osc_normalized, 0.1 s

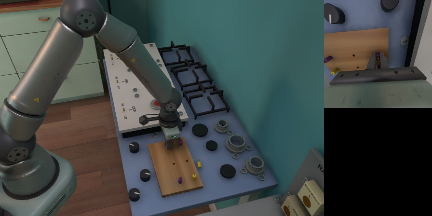R 398 -283 33, 0 0 -100, 73 69 0, 11. Base. Camera -192 -582 854, 63 35 -69, 48 -88 0

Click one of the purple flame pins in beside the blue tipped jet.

[0.000, 0.000, 0.019, 0.000, 0.000, 0.000, 1.00, 0.000, 0.000, 0.000]
